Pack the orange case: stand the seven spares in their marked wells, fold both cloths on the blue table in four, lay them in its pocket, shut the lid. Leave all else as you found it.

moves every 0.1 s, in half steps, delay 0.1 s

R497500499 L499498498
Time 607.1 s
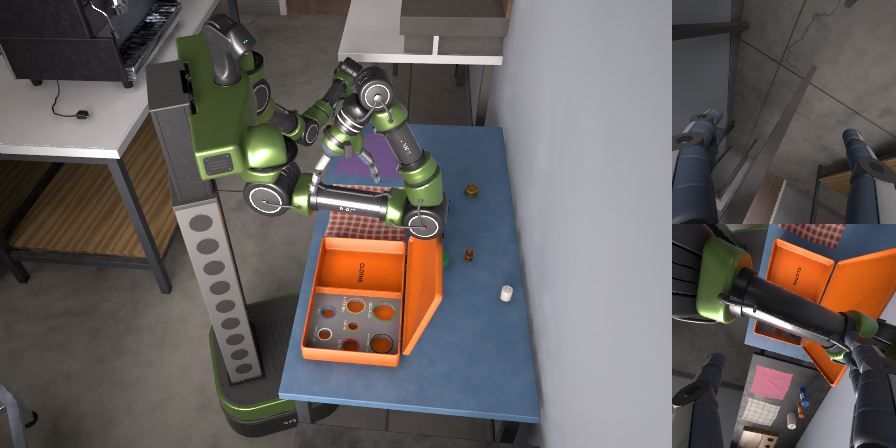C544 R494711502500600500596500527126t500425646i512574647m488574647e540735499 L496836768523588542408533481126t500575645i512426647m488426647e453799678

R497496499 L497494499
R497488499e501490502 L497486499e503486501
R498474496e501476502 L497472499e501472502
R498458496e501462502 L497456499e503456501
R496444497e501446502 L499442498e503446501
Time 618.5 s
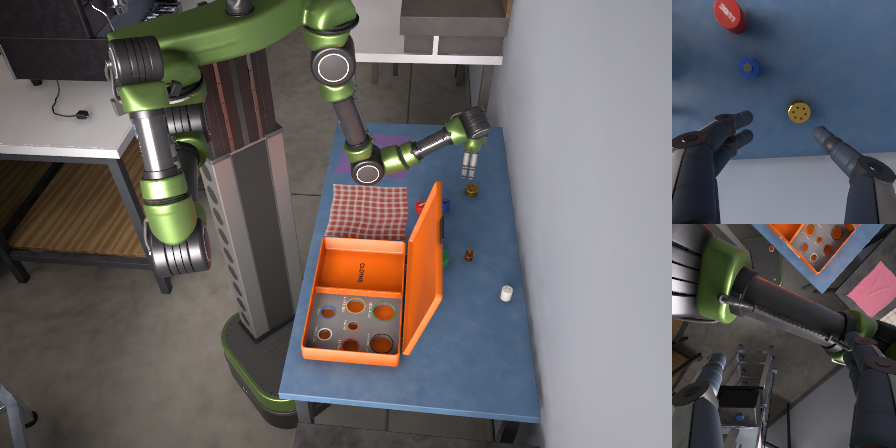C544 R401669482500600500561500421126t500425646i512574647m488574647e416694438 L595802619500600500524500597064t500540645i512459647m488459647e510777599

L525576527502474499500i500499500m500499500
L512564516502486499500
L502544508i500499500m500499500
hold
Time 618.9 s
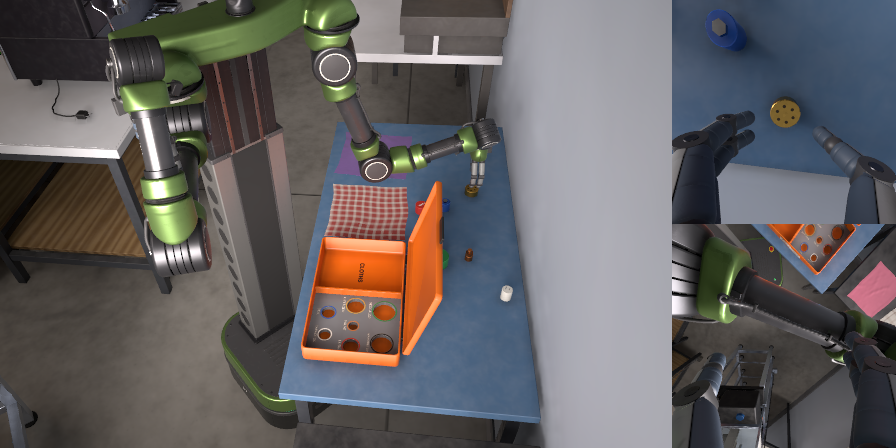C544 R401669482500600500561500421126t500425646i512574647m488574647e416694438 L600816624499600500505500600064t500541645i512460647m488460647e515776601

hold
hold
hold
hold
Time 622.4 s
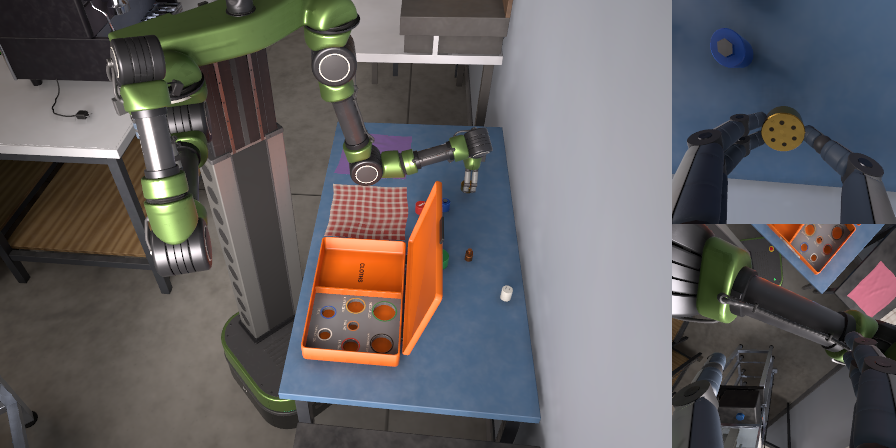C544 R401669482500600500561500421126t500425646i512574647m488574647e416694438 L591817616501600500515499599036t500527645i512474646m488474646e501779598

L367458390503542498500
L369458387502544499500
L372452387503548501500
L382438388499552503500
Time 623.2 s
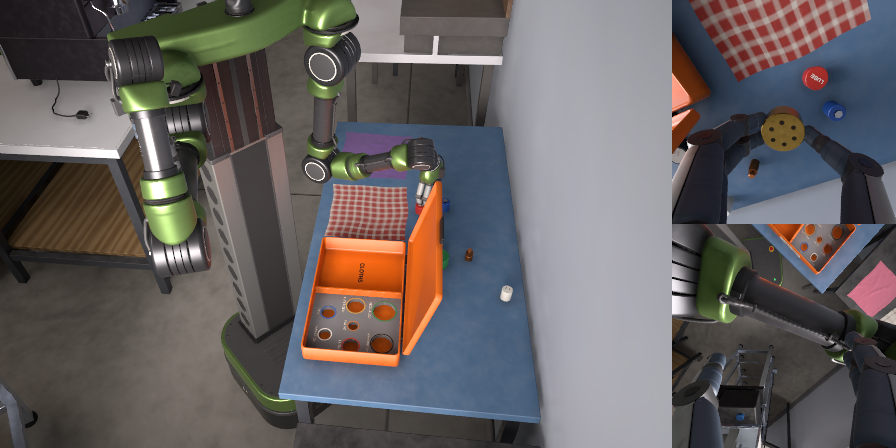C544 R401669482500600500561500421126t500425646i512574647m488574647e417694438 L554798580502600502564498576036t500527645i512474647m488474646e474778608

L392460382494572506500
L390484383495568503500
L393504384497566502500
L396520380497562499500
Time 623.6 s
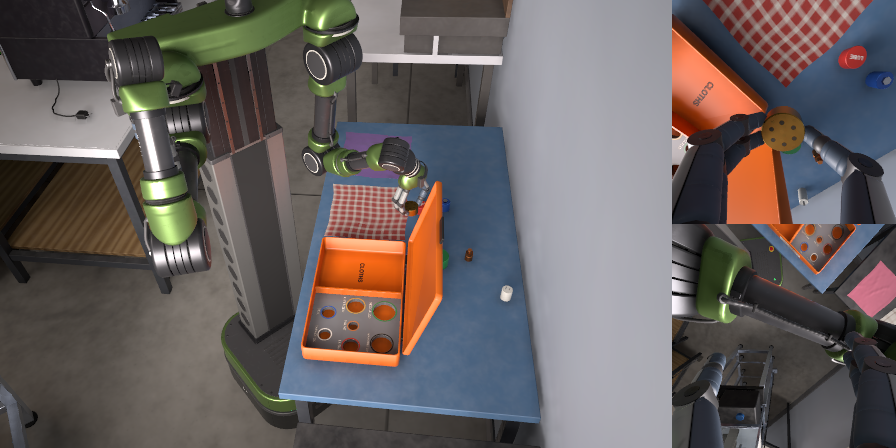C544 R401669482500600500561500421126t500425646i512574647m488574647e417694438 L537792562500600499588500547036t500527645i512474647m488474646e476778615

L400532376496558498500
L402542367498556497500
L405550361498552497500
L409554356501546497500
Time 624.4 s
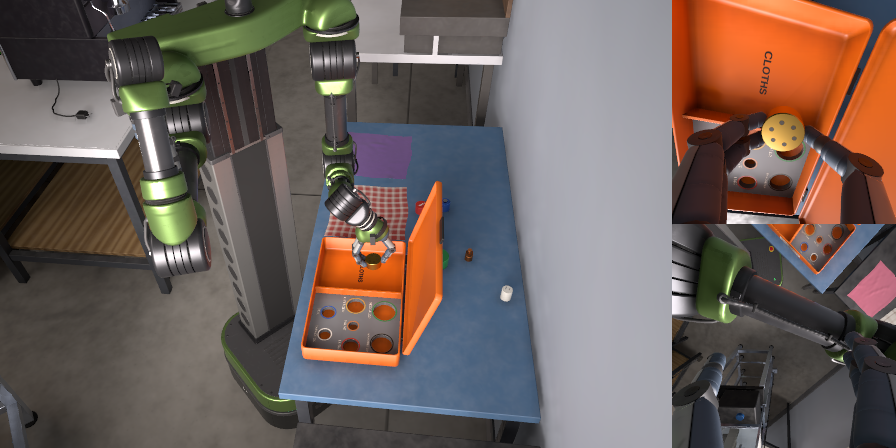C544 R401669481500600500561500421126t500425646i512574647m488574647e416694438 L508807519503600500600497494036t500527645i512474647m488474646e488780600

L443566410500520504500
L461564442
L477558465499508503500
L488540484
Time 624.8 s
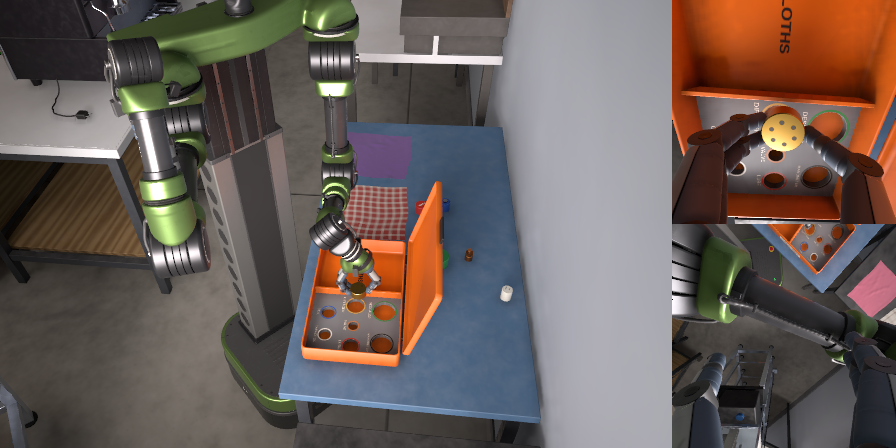C544 R400669481500600500561500421126t500425646i512574647m488574647e416694438 L499817505501600501599499484036t500527645i512474647m488474646e487780592

L494522494
hold
hold
hold
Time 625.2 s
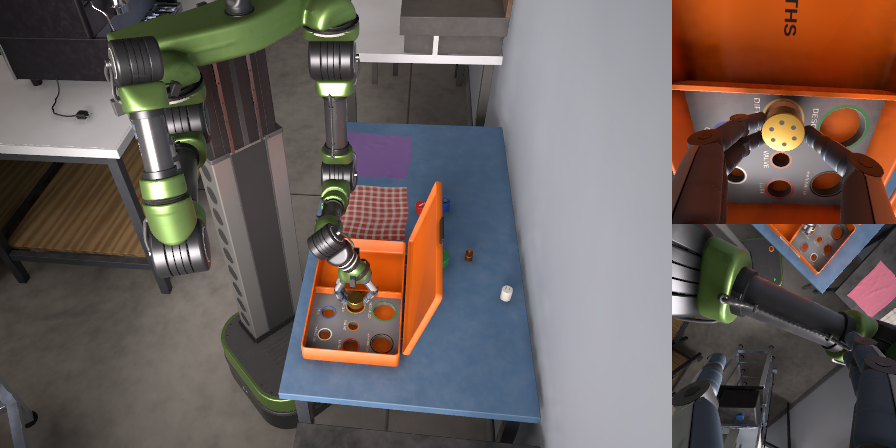C544 R401669482500600500561500421126t500425646i512574647m488574647e416694438 L497821504500600500599500483036t500527645i512474647m488474646e487780592

hold
hold
hold
L500498504
hold
hold
L502496503
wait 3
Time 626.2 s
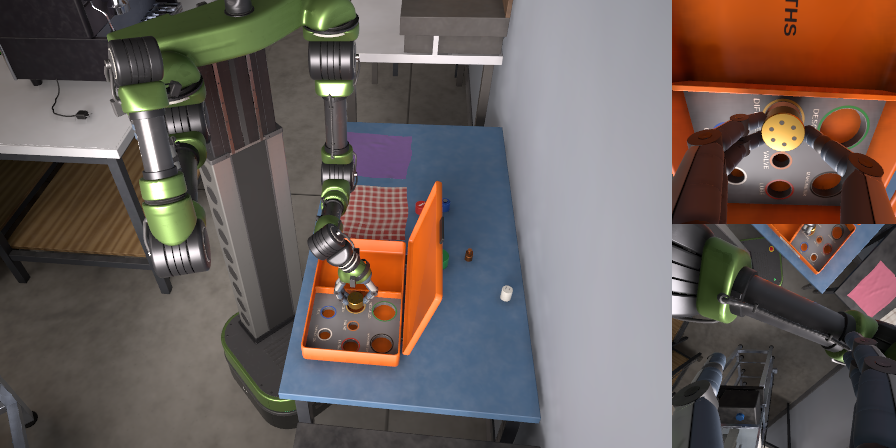C544 R401669482500600500561500421126t500425646i512574647m488574647e416694438 L498821504500600500598500483036t500527645i512474647m488474646e487780592

L499498503
L498502501
L498506501
L498508501
L498510501
L498510501
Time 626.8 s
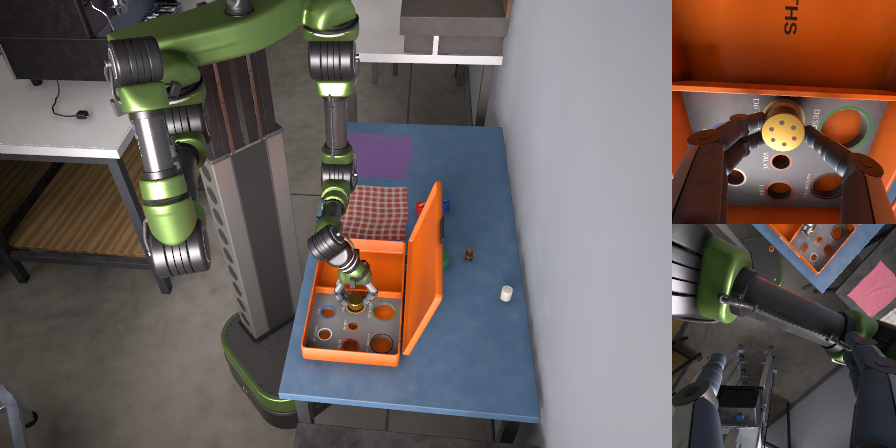C544 R401669482500600500561500421126t500425646i512574647m488574647e416694438 L497823504500600500598500483036t500527645i512474647m488474646e487780592

L501510502t500480494i500518494m500518494
L501510502
L501512502
L499512503
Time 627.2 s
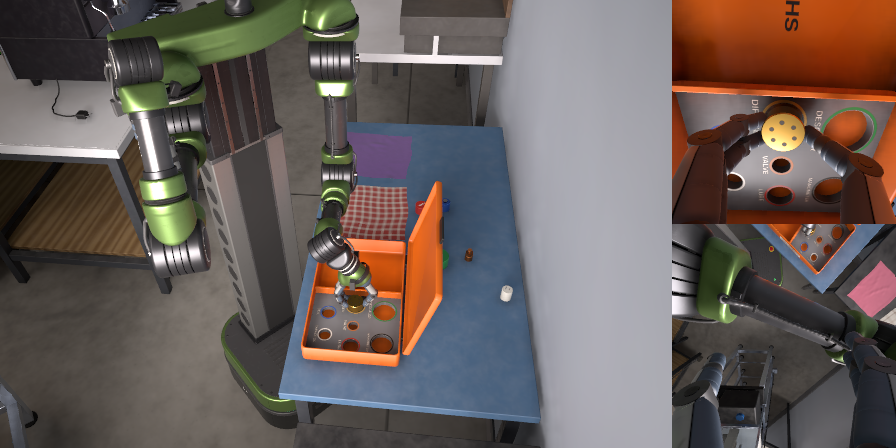C544 R401669482500600500561500421126t500425646i512574647m488574647e416694438 L497825503500600500598500483036t500527645i512474646m488475646e487780592

L499510503
L499510503
L500510504
L501498502
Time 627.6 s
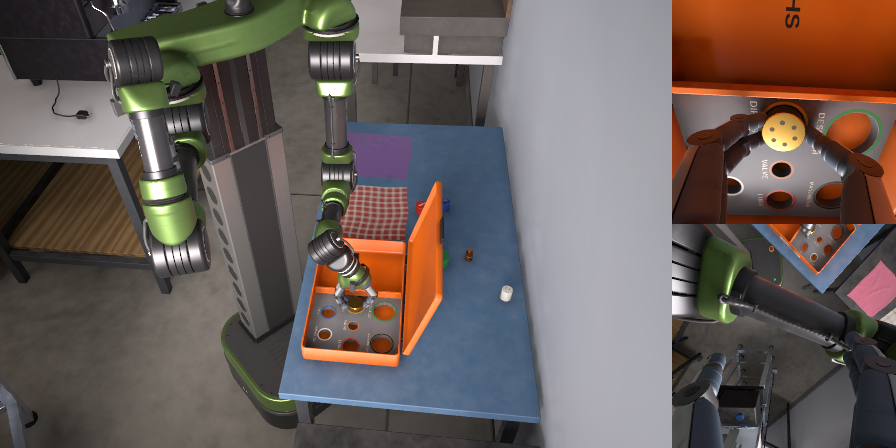C544 R400669482500600500561500421126t500425646i512574647m488574647e416694438 L497826503500600500598500483036t500528645i512474646m488475646e487780592

hold
hold
hold
hold
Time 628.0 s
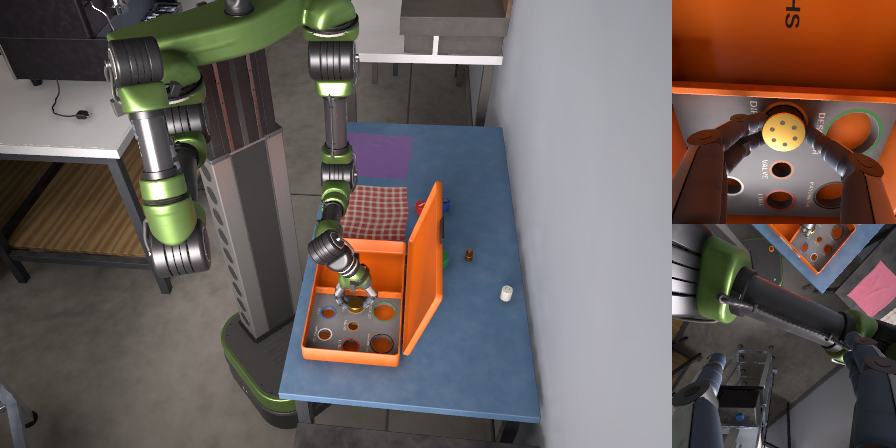C544 R401669481500600500561500421126t500425646i512574647m488574647e416694438 L497826503500600500598500483036t500528645i512474646m488475646e487780592

hold
L500496504t500483495i500514496m500513496
Lt500494499i500505499m500505499
Lt500501500i500499500m500499500
Lt500502500i500498500m500498500
Lt500503500i500497500m500497500
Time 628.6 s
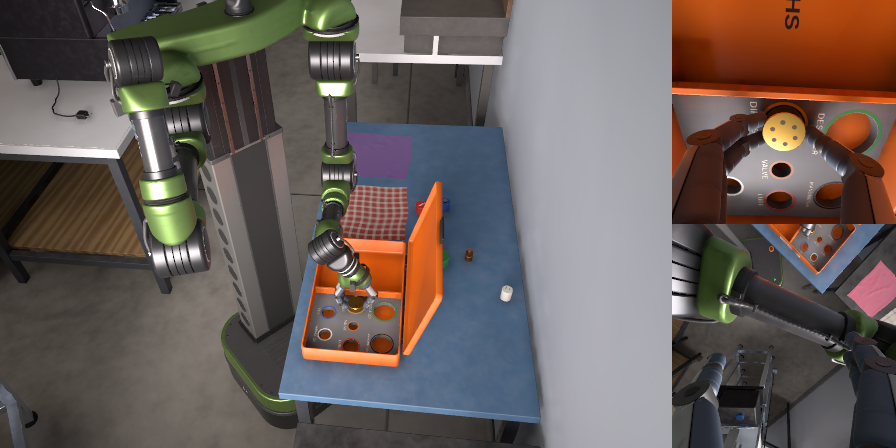C544 R401669482500600500561500421126t500425646i512574647m488574647e416694438 L497826503500600500598500483040t500530645i512473646m488474646e487780592

L499494503t500503500i500496500m500496500
L500478504500498500500t500509500i500491500m500490500
L504458507500496500500t500507500
L515444517500488500500
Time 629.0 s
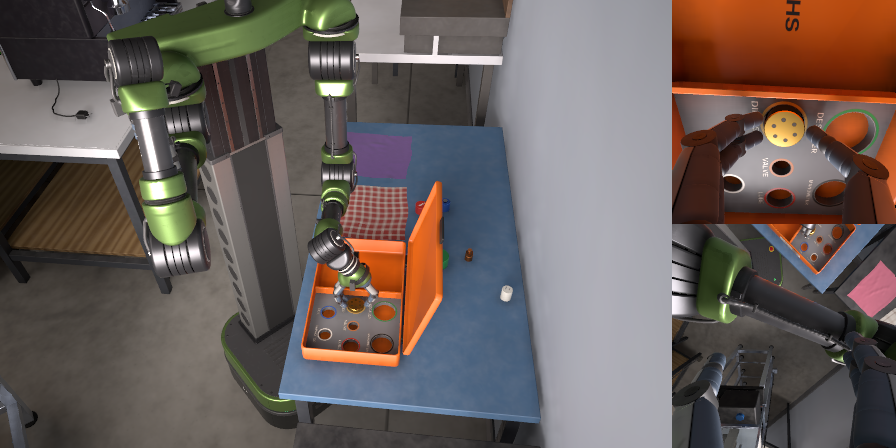C544 R401669482500600500561500421126t500425646i512574647m488574647e416694438 L497824504500600500599500483051t500535645i512467646m488468646e487780592

L527442531501478502500i500497500
L547456556503466501500
L564474578503456501500
L578490605504452500500
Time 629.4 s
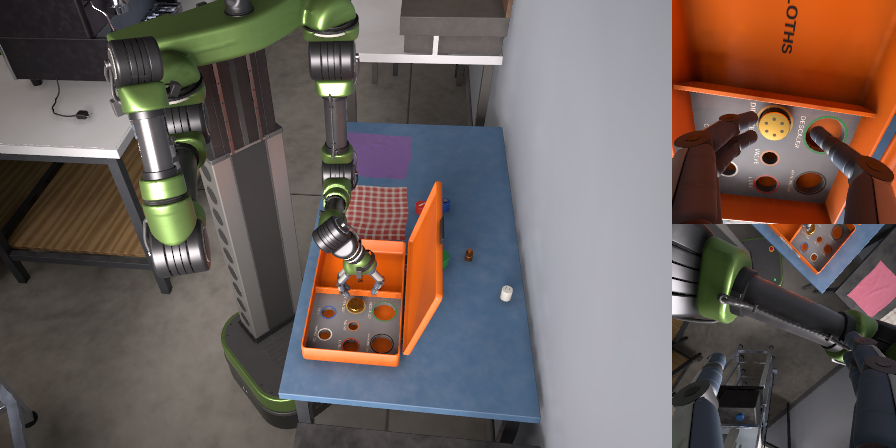C544 R401669481500600500561500421126t500425646i512574647m488574647e416694438 L504816510500600501600500499058t500538645i512463646m488463646e488780595

L584498625506454499500
L571502642507460500500
L555502651505468501500
L538488649507476505500
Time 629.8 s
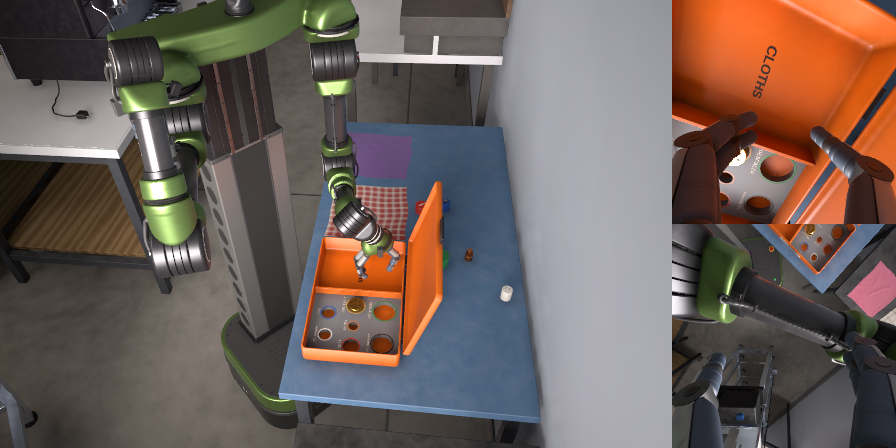C544 R401669482500600500561500421126t500425646i512574647m488574647e416694438 L515816531498600504598501522058t500538645i512463646m488463646e486779609

L533470640508486507500
L538446624511494507500
L547428609513502506500
L557416594513506506500
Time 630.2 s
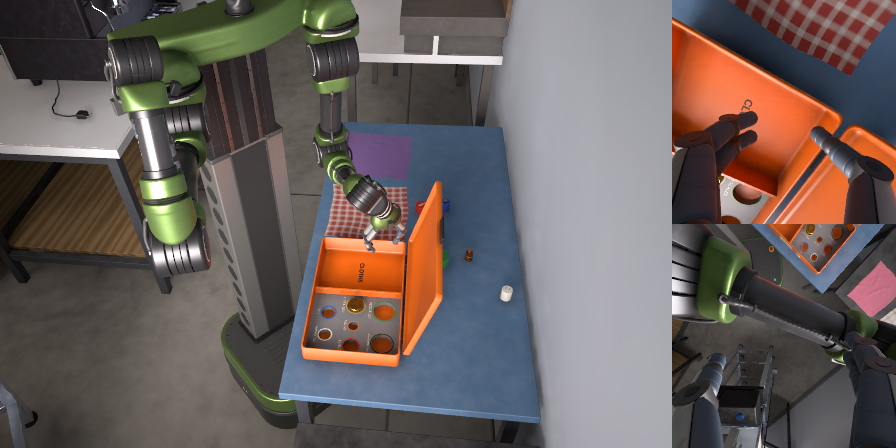C544 R401669482500600500561500421126t500425646i512574647m488574647e416694438 L521809552494600508596504528058t500538645i512463646m488463646e480777620

L564412586514506504500
L573414582514504504500
L580418585514498501500
L586436589513488499500
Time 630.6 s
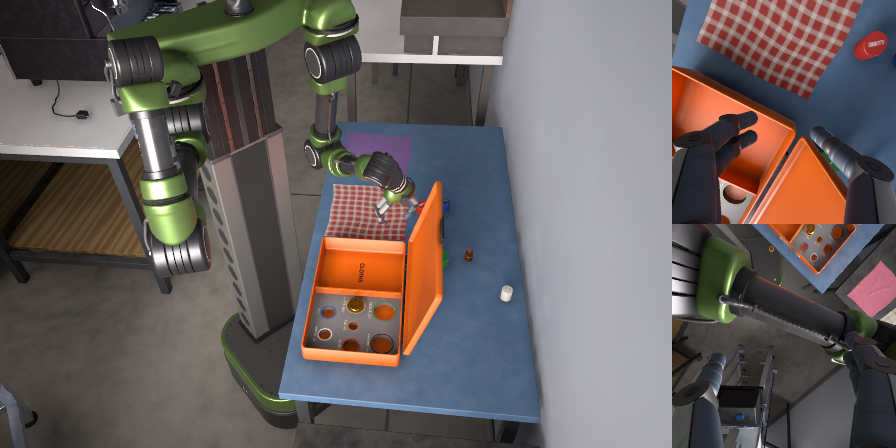C544 R401669482500600500561500421126t500425646i512574647m488574647e417694438 L532796565491599515596504526058t500538645i512463646m488463646e475777616

L586458591512478497500
L583494595510460494500
L579524595507446489500
L569552594503432485500
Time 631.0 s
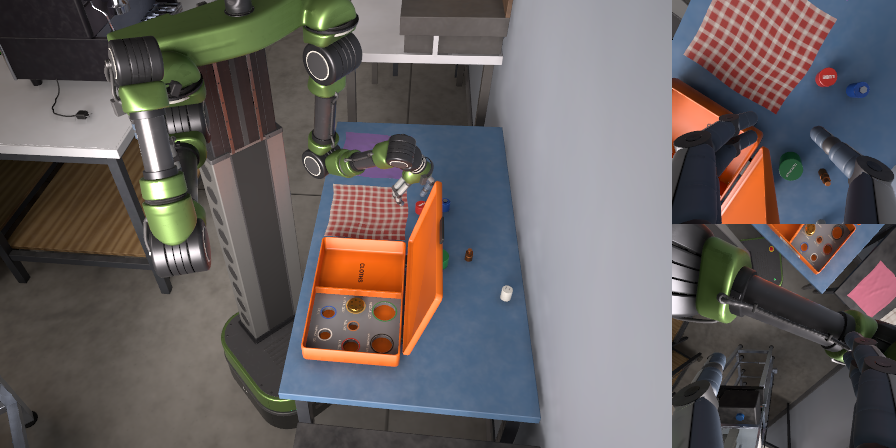C544 R401669482500600500561500421126t500425646i512574647m488574647e416694438 L544791578490598518592502540058t500538645i512463646m488463646e475778610

L558566587499424482500
L544570579496420481500
L535568572496418481500
L524558565493416483500
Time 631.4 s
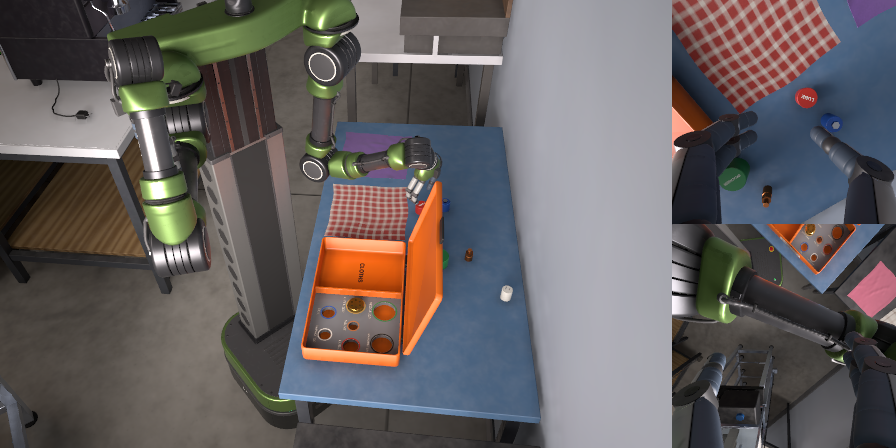C544 R401669482500600500561500421126t500425646i512574647m488574647e416694438 L553803592492599513564495577058t500538645i512463646m488463646e473778605

L516550560490416483500
L507544556488418484500
L501544550487424486500
L497548539489440490500
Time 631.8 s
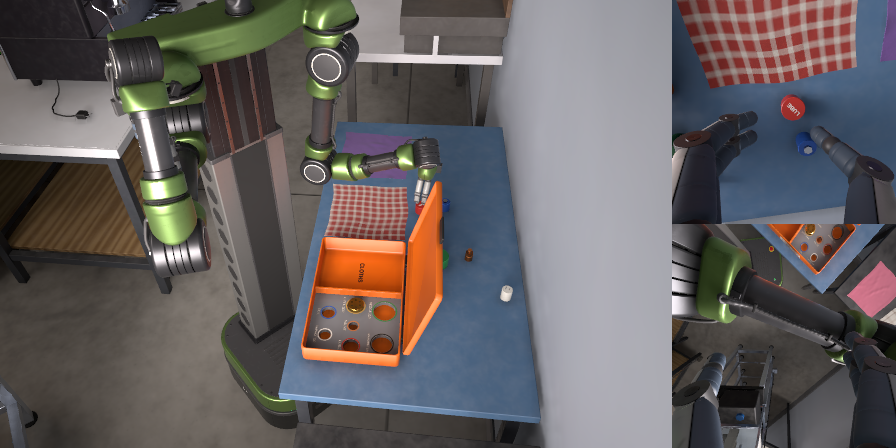C544 R401669482500600500561500421126t500425646i512574647m488574647e416694438 L555810601497600504523497597058t500538645i512463646m488463646e472778602

L496550525492458493500
L496538514495476496500
hold
hold
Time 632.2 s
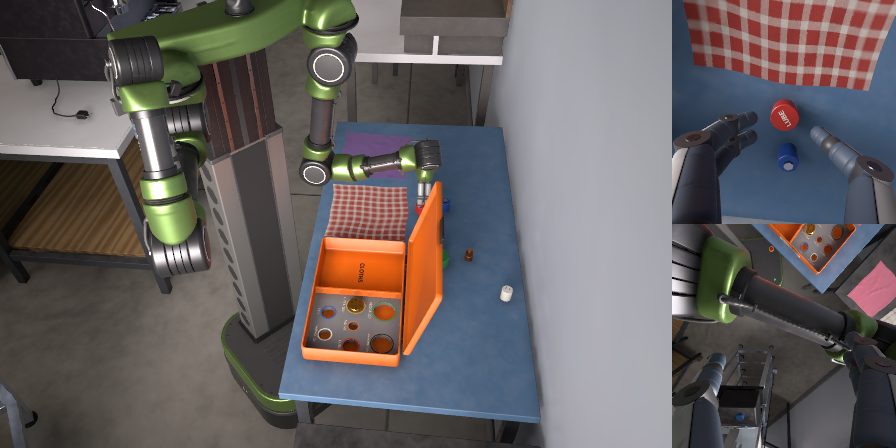C544 R401669482500600500561500421126t500425646i512574647m488574647e416694438 L555817604500600500505500600058t500538645i512463646m488463646e471778602

L499502503
hold
hold
L499512503t500495500i500505500m500505500
L499524503
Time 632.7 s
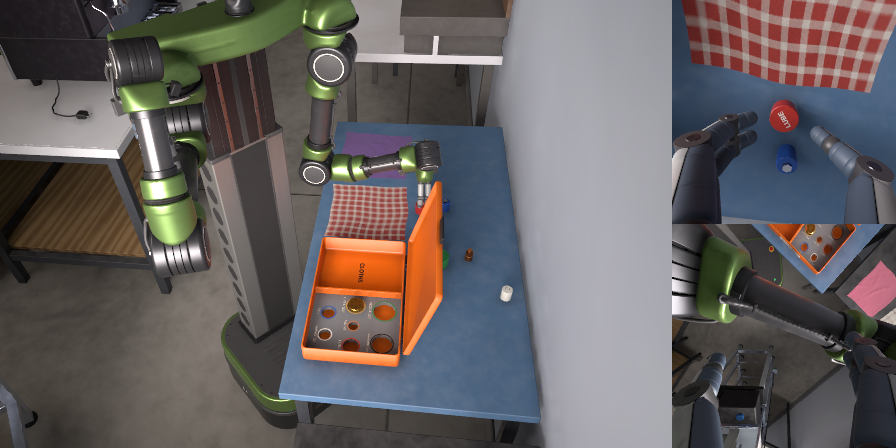C544 R401669482500600500561500421126t500425646i512574647m488574647e416694438 L555817604500600500504500600057t500538645i512464646m488464646e471778602

L499536503t500495500
L501542502t500495500i500505500m500505500
L501542502t500495500i500505500m500504500
L500538500t500495500m500505500
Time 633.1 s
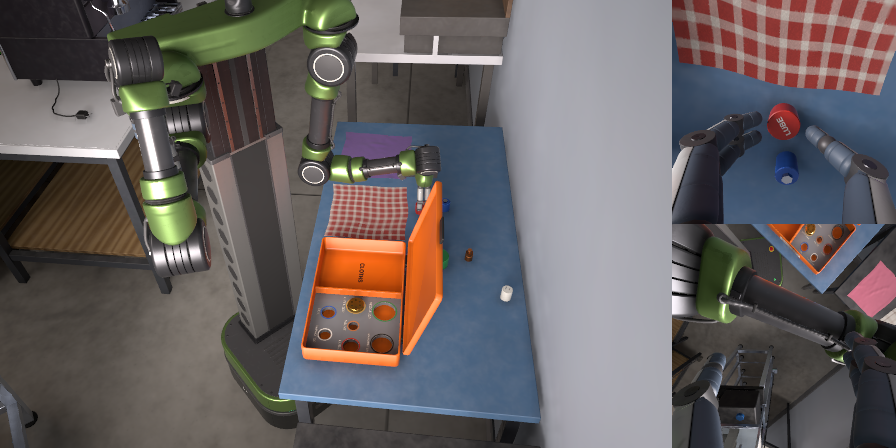C544 R401669482500600500561500421126t500425646i512574647m488574647e416694438 L555824604500600500504500600044t500531645i512470646m488470646e470778602

L498526501t500495500i500505500m500504500
Lt500495500i500504500m500504500
Lt500495500i500504500m500504500
Lt500495500i500504500m500504500
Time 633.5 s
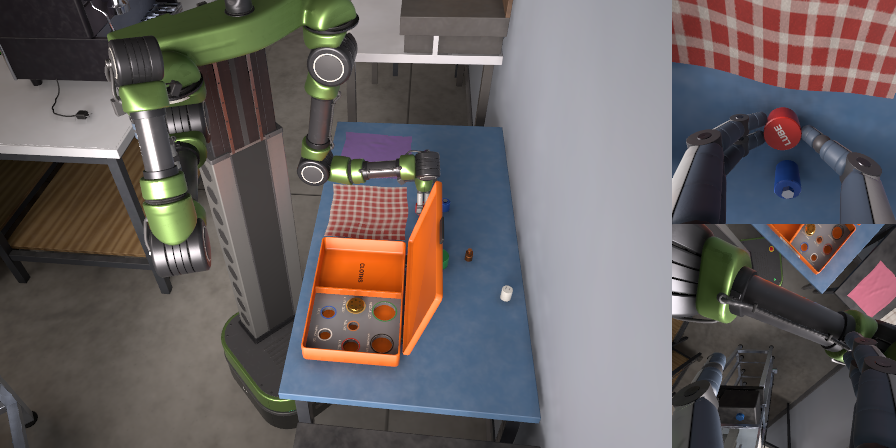C544 R401669482500600500561500421126t500425646i512574647m488574647e416694438 L555827604500600500504500600034t500526646i512474647m488474646e470778602

Lt500499500i500501500m500500501
Lt500494498i500504499m500504499
Lt500488496i500509498m500508498
Lt500485495i500512497m500512497
Lm500511497
Lt500486496i500512497m500512497
L501496502
L500478500500502500500
L502454496503506501500
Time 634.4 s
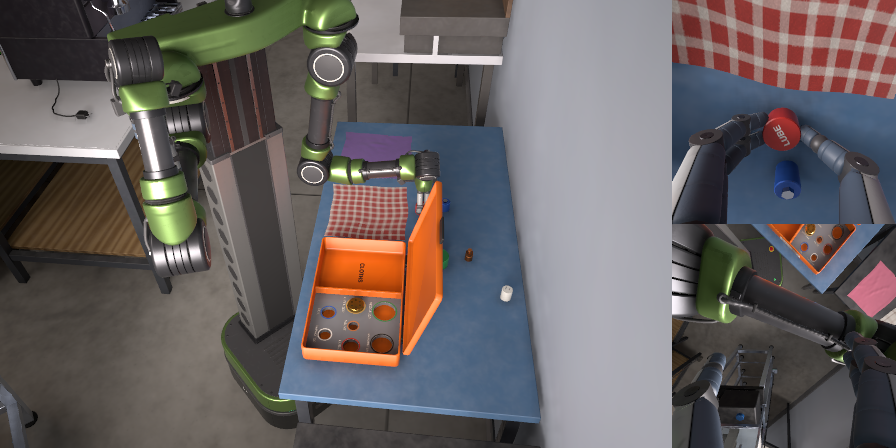C544 R401669482500600500561500421126t500425646i512574647m488574647e416694438 L555827604500600500504500600032t500524645i512475646m488475647e470778602

L505424485505522504500
L509402472508540507500
L506396459511558510500
L500398449514570513500
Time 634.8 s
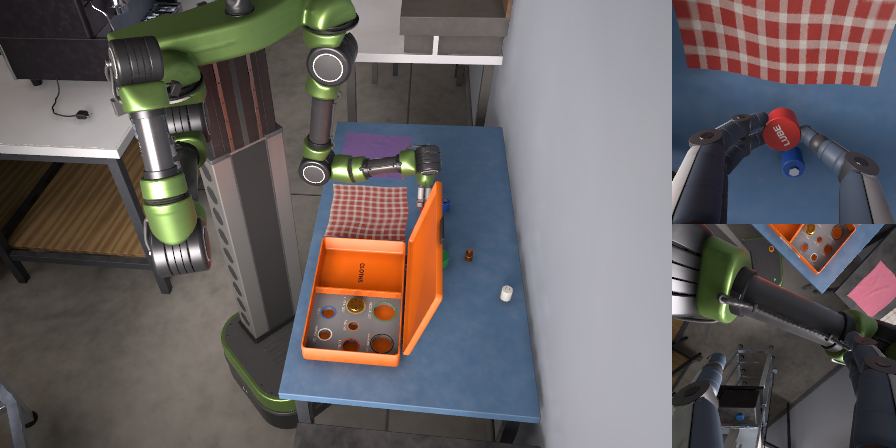C544 R401669482500600500561500421126t500425646i512574647m488574647e416694438 L556815601498600503518498598032t500524645i512475646m488475647e473779603

L492404442516578512500
L483408438516582512500
L470416437514582513500
L459422434514582513500
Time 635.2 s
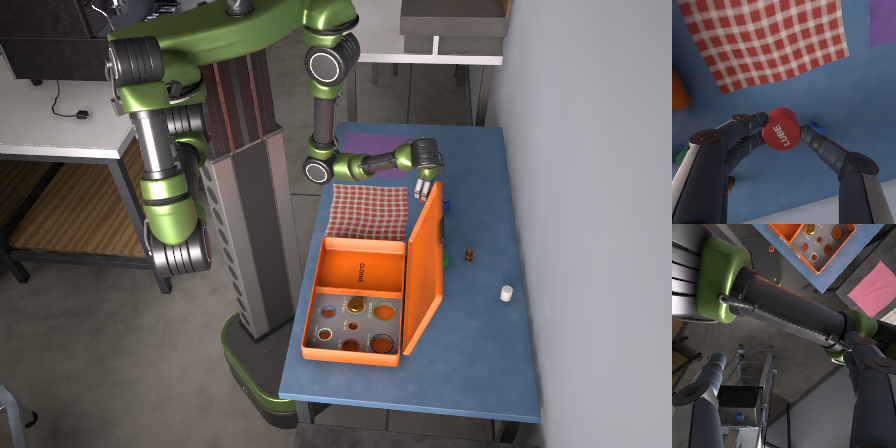C544 R401669482500600500561500421126t500425646i512574647m488574647e417694438 L555800592495599513557492582032t500524645i512475646m488475647e476779605

L445436426513582514500
L434452418510582513500
L420478410505580513500
L410500405503576512500
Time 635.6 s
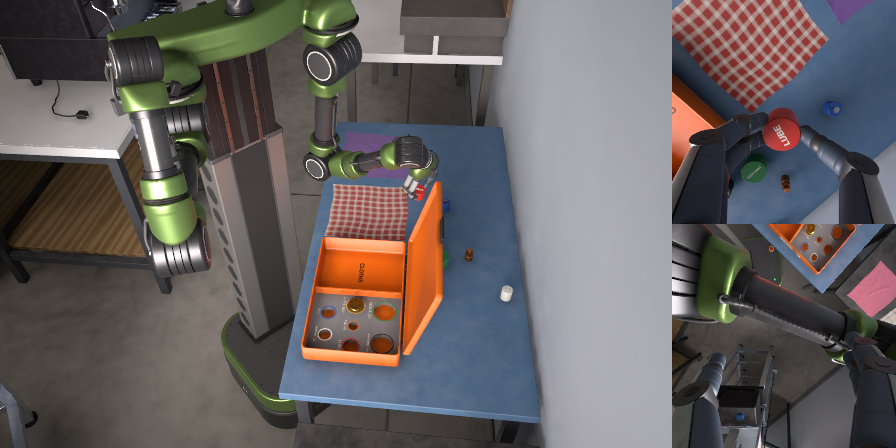C544 R401669482500600500561500421126t500425646i512574647m488574647e416694438 L546790580496597523587492548032t500524645i512475646m488475647e476778610

L402522400499570510500
L400540396498562508500
L401552389495552507500
L402562384492544507500
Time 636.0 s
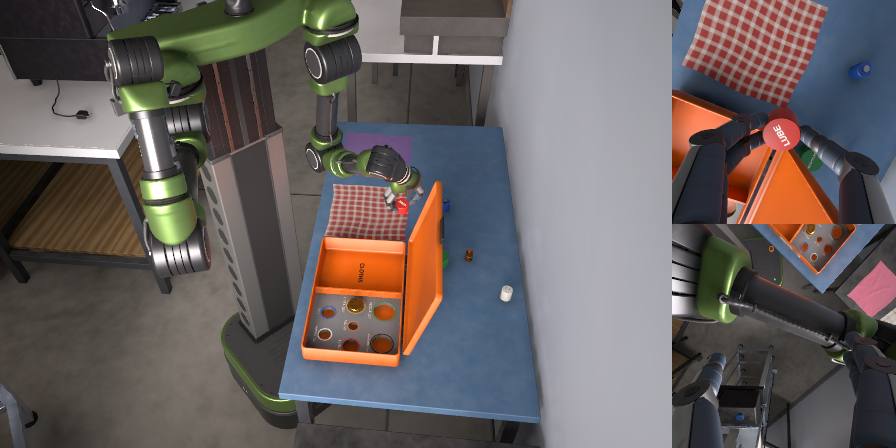C544 R401669482500600500561500421126t500425646i512574647m488574647e417694438 L531793563501597525599496511032t500524645i512475646m488475647e479778617

L410564377490534503500
L417564370489526502500
L427560359488516503500
L435554353488506503500
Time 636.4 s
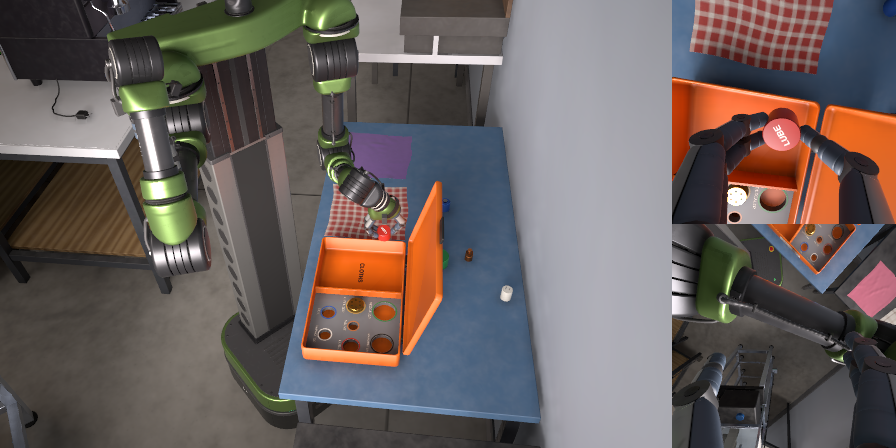C544 R401669482500600500561500421126t500425646i512574647m488574647e417694438 L519801546504598521600497493032t500524645i512475646m488475647e485778615

L444546348486498504500
L449536345485494502500
L451526341485492502500
L453514340485492502500
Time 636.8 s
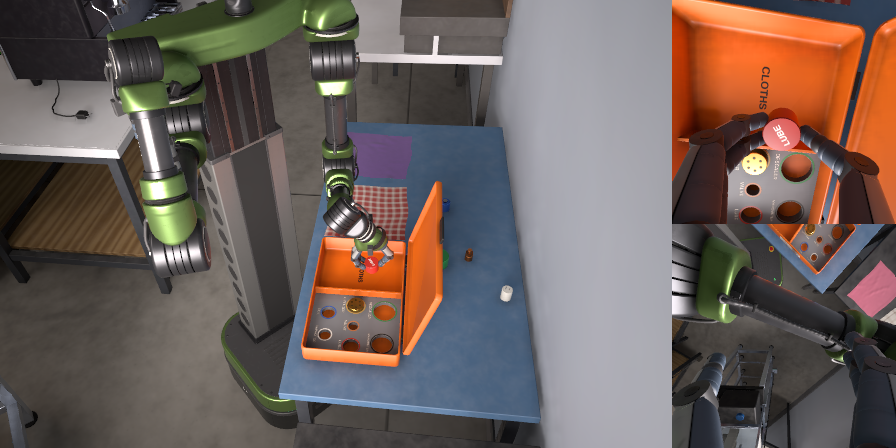C544 R401669482500600500561500421126t500425646i512574647m488574647e417694438 L509809523504599515600498491032t500524645i512475646m488475647e488780598

L450506339486494504500
L451500341486494504500
L452500345484496505500
L454504353486498504500
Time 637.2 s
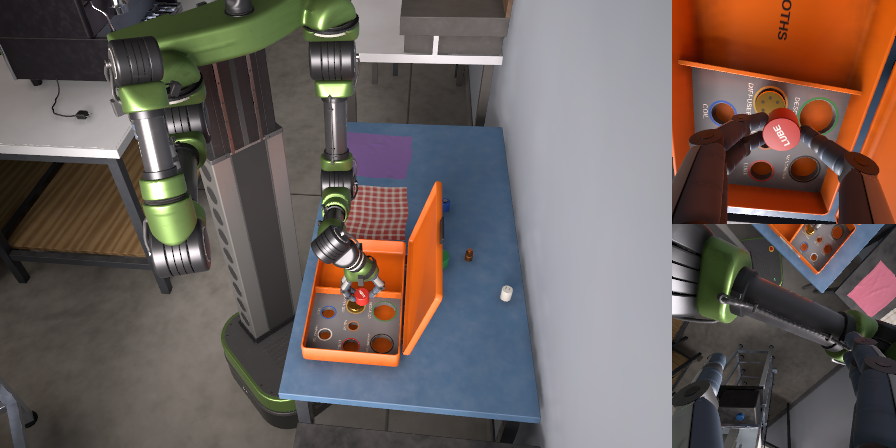C544 R401669481500600500561500421126t500425646i512574647m488574647e416694438 L500811493502600508600498495032t500524645i512475646m488475647e486776571

L461516377486500504500
L470528404
L480538438492500502500
L490542462
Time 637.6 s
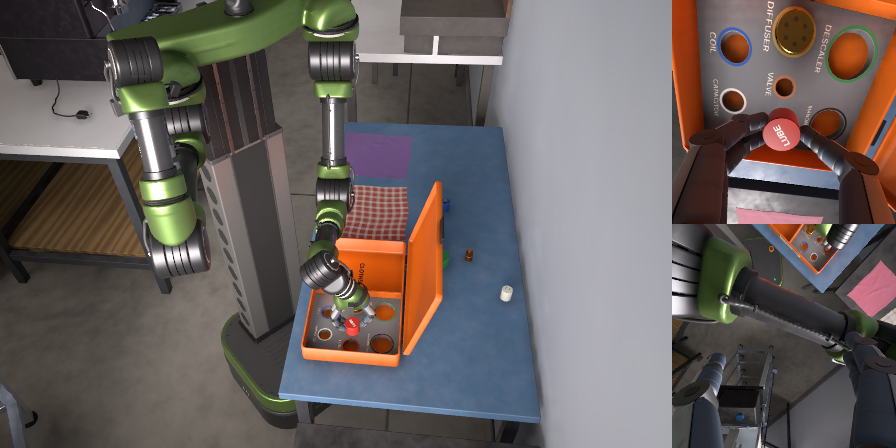C544 R400669481500600500561500421126t500425646i512574647m488574647e417693438 L494814473501600502600500496032t500524645i512475646m488475647e484770558

L495534484i500512496m500513496
hold
hold
hold
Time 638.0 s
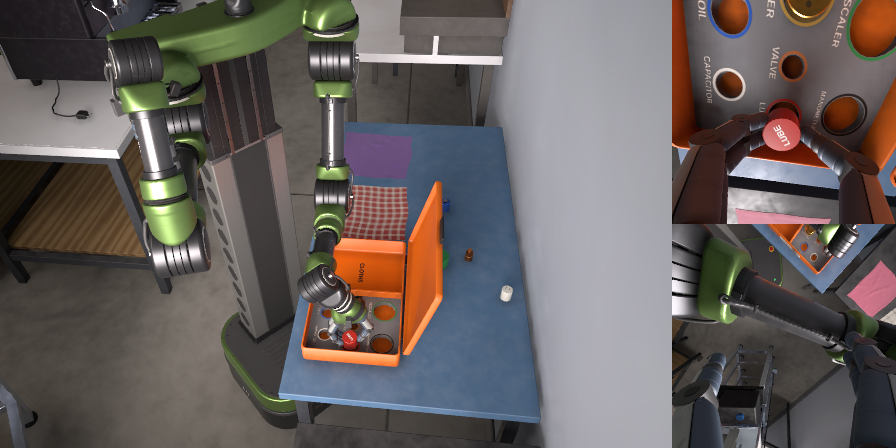C544 R401669482500600500561500421126t500425646i512574647m488574647e417693438 L493820470500600501600500496031t500524645i512476646m488475646e484770557

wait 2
L502500503
L502504503
L501508506
L501510506
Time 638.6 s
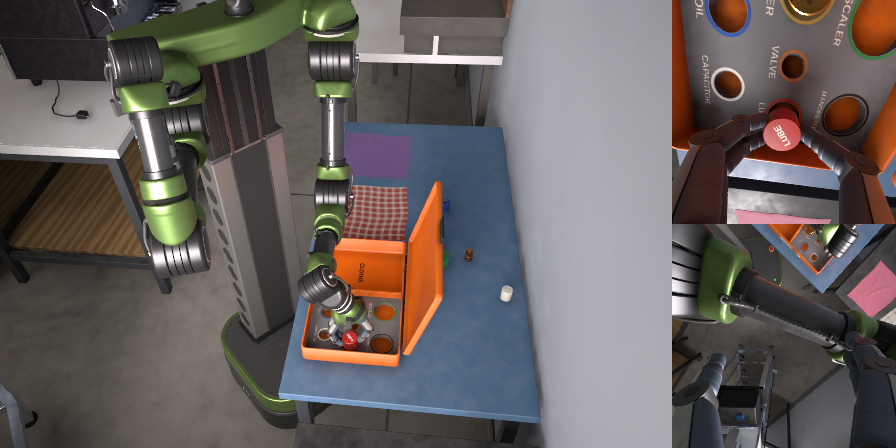C544 R401669482500600500561500421126t500425646i512574647m488574647e417693438 L493820470500600500600500496031t500524645i512476646m488475646e484770557

L501510506
L500512504
L500512504
L500512504
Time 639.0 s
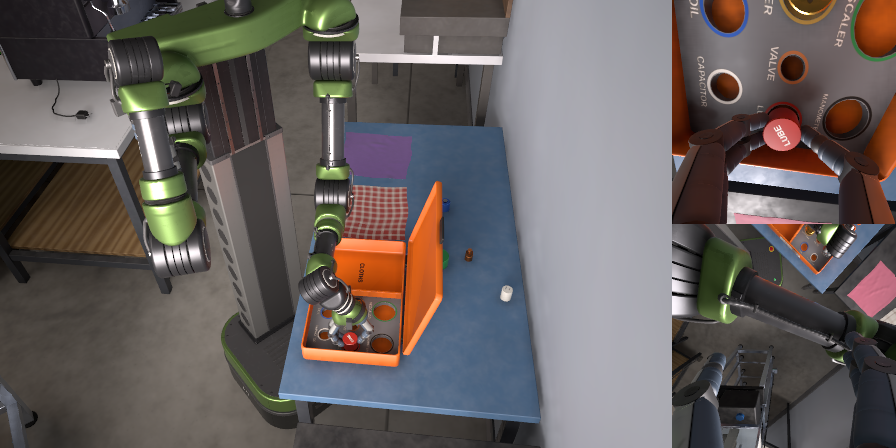C544 R401669482500600500561500421126t500425646i512574647m488574647e417693438 L493822470500600500600500496031t500524645i512476646m488475646e484770557

L502512503
L501512502
L501512502
L499512503
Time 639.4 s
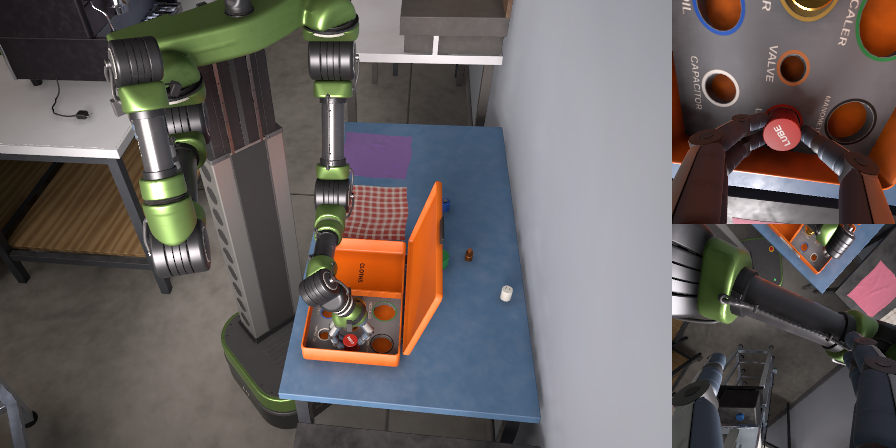C544 R401669482500600500561500421126t500425646i512574647m488574647e417693438 L494824471500600500600500496031t500524645i512476646m488475646e484770557

L499510503
hold
hold
hold
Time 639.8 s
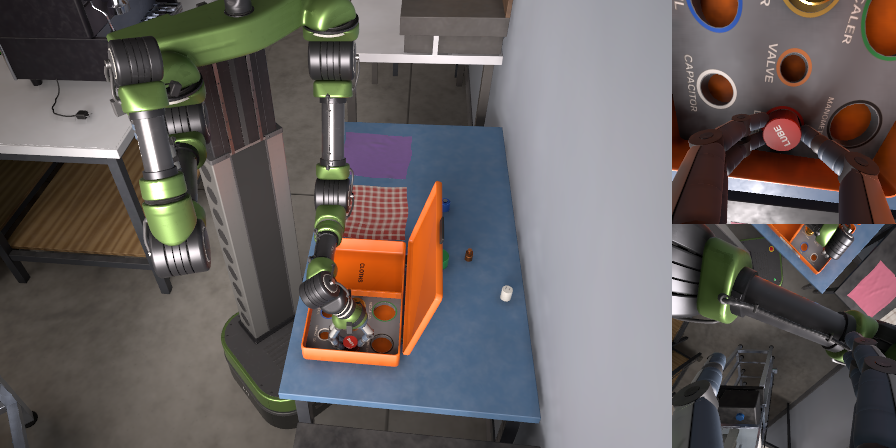C544 R401669482500600500561500421126t500425646i512574647m488574647e417693438 L493826471500600500600500496031t500524645i512476646m488475646e484770557

Lt500493498i500506498m500506498
L501498502t500499500i500500501m500500501
Lt500502500i500499500m500499500
Lt500503500i500497500m500497500
Lt500504500i500497500m500496500
L500496504t500509500i500492500m500492500
L502478508
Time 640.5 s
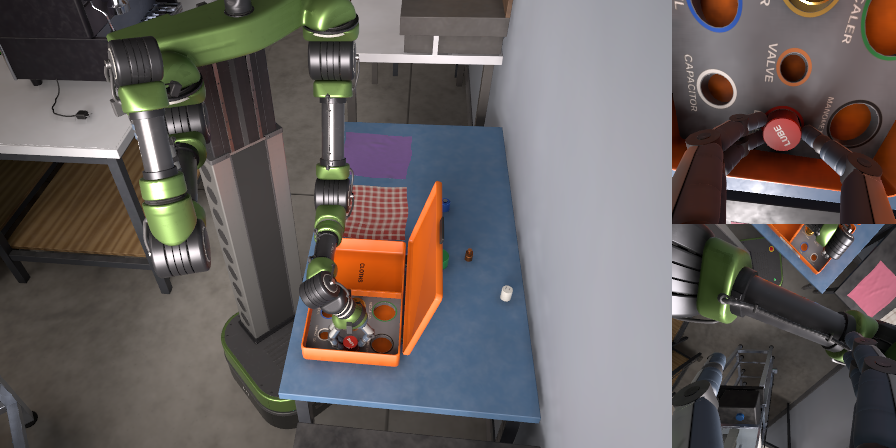C544 R401669482500600500561500421126t500425646i512574647m488574647e417694438 L493826470500600500600500496038t500528645i512473646m488472646e484770557

L506456518498498501500i500494500
L514438540499494498500t500503500
L524432569499492498500
L537438603499490498500m500499500
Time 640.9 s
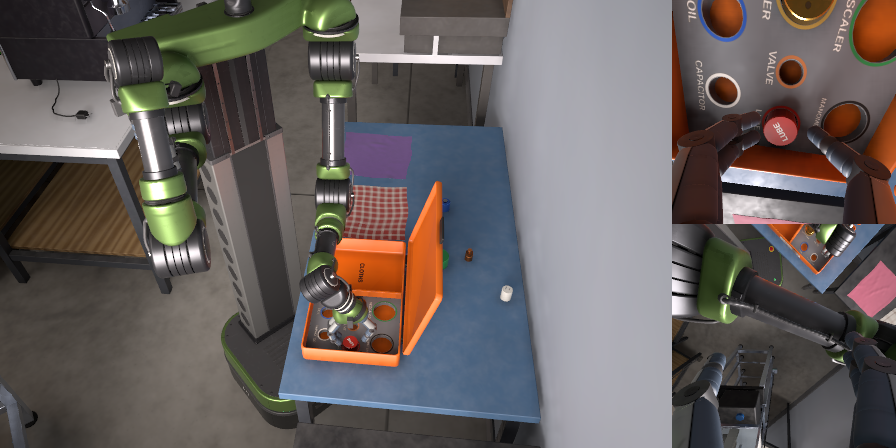C544 R401669481500600500561500421126t500425646i512574647m488574647e417693438 L494821473500600500600500497052t500535645i512466646m488466646e484771560

L547448632499488498500
L554456652501490497500
L559460660501492497500
L559460665501496497500
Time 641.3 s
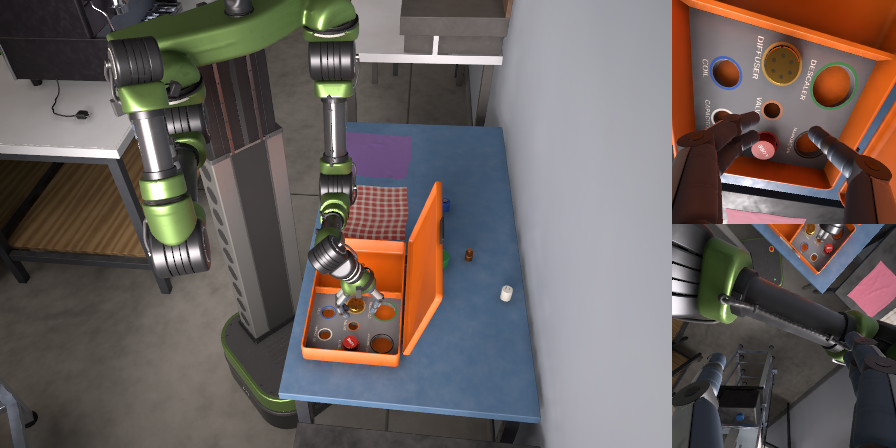C544 R401669482500600500561500421126t500425646i512574647m488574647e416693438 L502811493501600499600499503053t500536645i512466646m488465646e487778580

L561458664
L559456665502498496500
L559454665504494495500
L561454664504486495500
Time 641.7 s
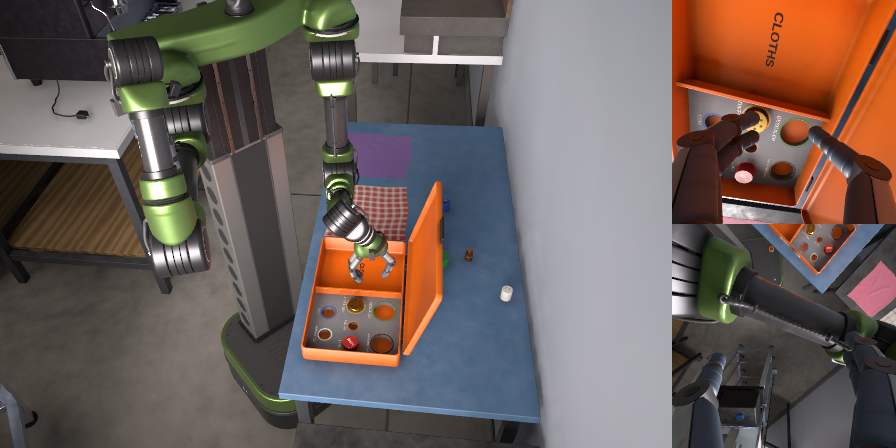C544 R401669482500600500561500421126t500425646i512574647m488574647e416694438 L512804519503600499600498504053t500536645i512466646m488465646e487780602

L564454662505478497500
L573456657505466497500
L582456649505456497500
L594462637503446498500
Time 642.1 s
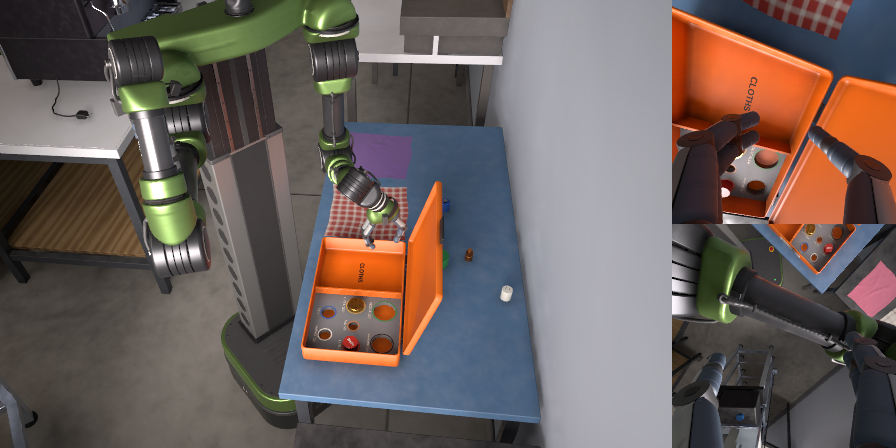C544 R401669482500600500561500421126t500425646i512574647m488574647e416694438 L521798541504600501599496514053t500536645i512466646m488465646e484778615

L599468625503438498500
L600482615499430498500
L595498611497426499500
L590516610494424501500
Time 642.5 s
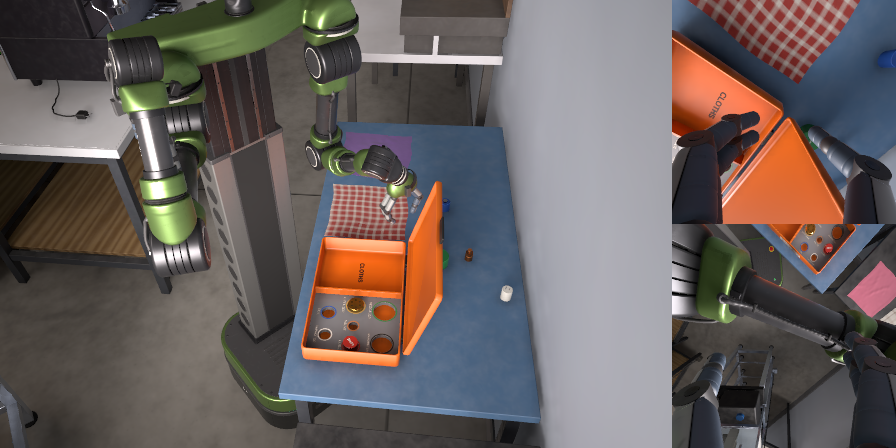C544 R401669482500600500561500421126t500425646i512574647m488574647e417694438 L537792564503600502587496549053t500536645i512466646m488465646e475778615

L583530611491424505500
L581544615491426505500
L586554619491426505500
L594560621495430503500
